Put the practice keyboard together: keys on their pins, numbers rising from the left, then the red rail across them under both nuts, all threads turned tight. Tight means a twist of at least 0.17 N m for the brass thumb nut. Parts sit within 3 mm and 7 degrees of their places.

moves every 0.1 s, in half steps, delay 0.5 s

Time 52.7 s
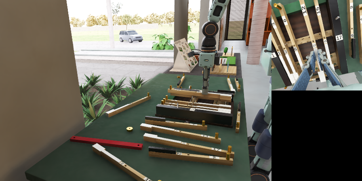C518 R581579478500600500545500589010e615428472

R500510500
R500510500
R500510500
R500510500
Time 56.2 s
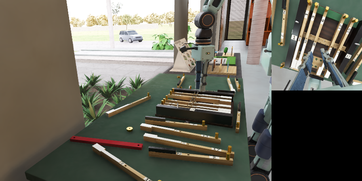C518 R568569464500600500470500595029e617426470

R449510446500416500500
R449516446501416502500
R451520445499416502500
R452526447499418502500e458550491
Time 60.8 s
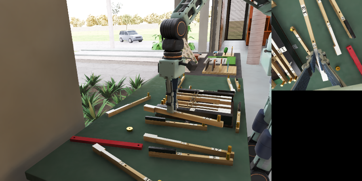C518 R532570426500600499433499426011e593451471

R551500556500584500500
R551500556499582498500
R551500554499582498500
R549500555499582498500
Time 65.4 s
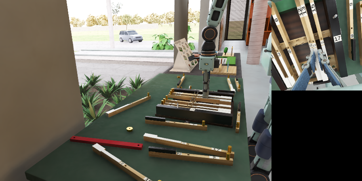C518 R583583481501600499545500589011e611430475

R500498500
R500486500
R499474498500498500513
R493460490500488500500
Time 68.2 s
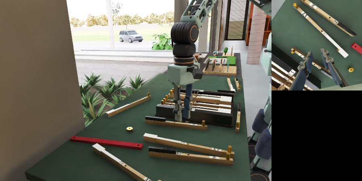C518 R536579411501600500425501434029e589463459

hold
R500500500500500500500
hold
hold
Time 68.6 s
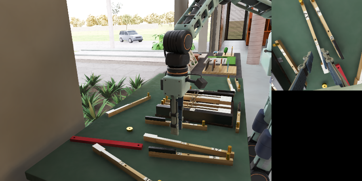C518 R529583401501600500452501412029e586472455

R500506500
R500512500
R500522500500498500500
R500526500
R500528500
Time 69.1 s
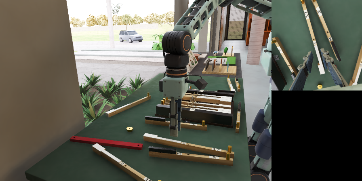C518 R529583400500600500457500410029e586473454

R500528500
R500524500
R500514500
R500506500
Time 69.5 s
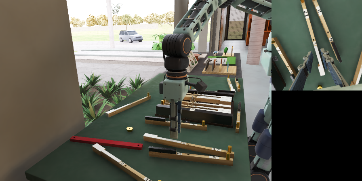C518 R529586400501600500457500410029e585475454

R500502500
R500500500500500500471
hold
hold
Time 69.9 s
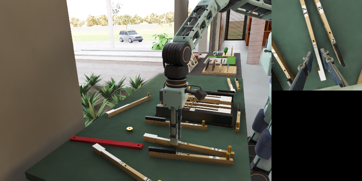C518 R529592400501600500457500410029e584478453

hold
hold
hold
hold
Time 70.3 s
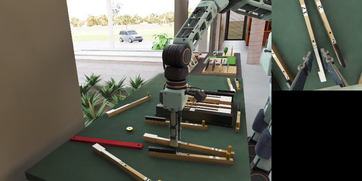C518 R529592400500600500457500410024e584479453

hold
R504488507500506500500
R511472518500516500500
R522446533500532500500
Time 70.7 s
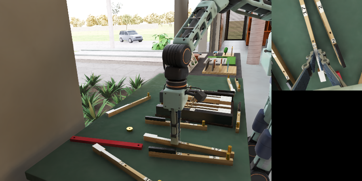C518 R529592400500600500457500410011e584479453

R530426548500546500500
R541414563499562498500
R549414576499574498500
R553434583501580498500
R555456582501582496500
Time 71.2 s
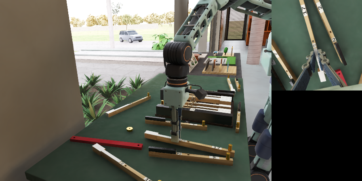C518 R530588403500600500449500414010e586470456

R553480583499580496500
R551494583499580498500
R553500583501580498500
R553500583501582498500
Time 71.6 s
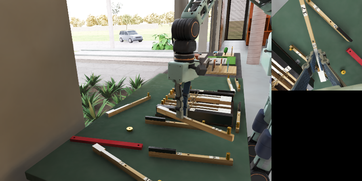C518 R538572415499600499419498441010e594452463

R553500583499582498500
R553500583499582498500
R553500583499580498500
R552500581499578498500
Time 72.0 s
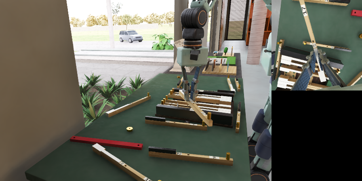C518 R550566433499600499400499500010e605437469

R553500583499580498500
R551500583501580498500
R553500583501582498500
R553500583500580500500
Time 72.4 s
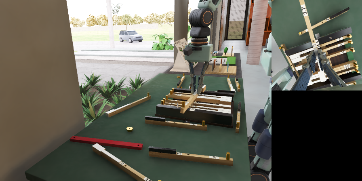C518 R563566454499600499424500565010e616427474

R549500578500574500500
R546500572502570499500
R535506557502554499500
R527516542500540500500
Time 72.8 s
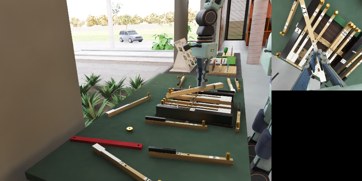C518 R573566470500600499468500595010e622423476

R515532525499524498500
R507544510501510498500
R501540502502502499500
R500526500
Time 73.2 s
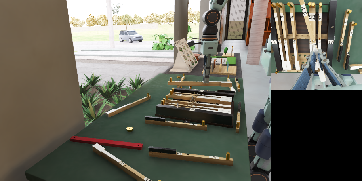C518 R584566486499600500525500597010e628420480

R500512500
hold
hold
hold
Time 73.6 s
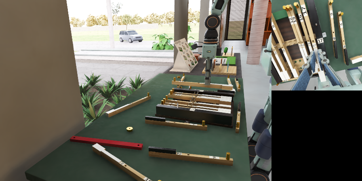C518 R588573493500600500545500589010e623422483

hold
R500502500
R501506502
R501510502
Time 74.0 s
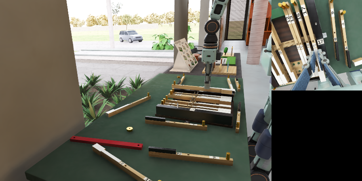C518 R588577493500600500545500589010e619424483

R500510500500498500500
R500510500
R500510500
R500510500
R500510500
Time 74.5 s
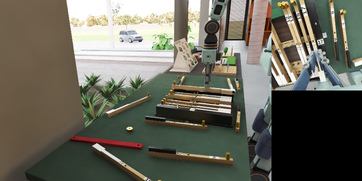C518 R588577493500600500545500589010e619425484

R500510500
R500508500501502502500
R500508500
R500508500
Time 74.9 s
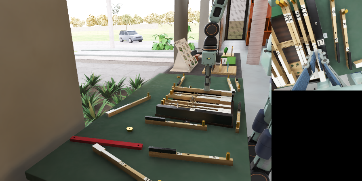C518 R588580493500600500544500590010e616427485

R500506500
hold
hold
R500500500500500500510
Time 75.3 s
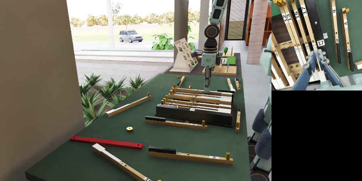C518 R588582493500600500545500589010e614428485

R500500500500500500505
hold
hold
R500498500
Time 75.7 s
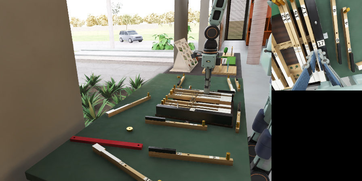C518 R588583493500600500545500589010e613429485

R500488500
R500472500
R500454500
R502444499e550466479
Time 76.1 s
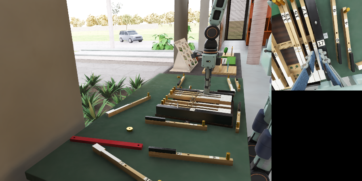C518 R588583493500600500545500589015e613428485

R502452499e545474481
R500468500
R498486501
hold
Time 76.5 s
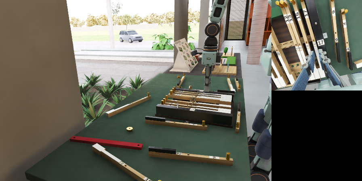C518 R588577493500600500545500589016e619424484

hold
hold
hold
B500503500
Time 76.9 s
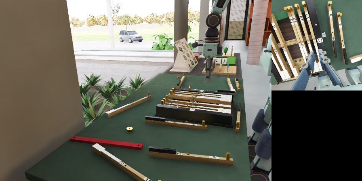C518 R589569493500600500545500589016e626420481

B500507500
B499511500
B499516500
B499520500
B499524500
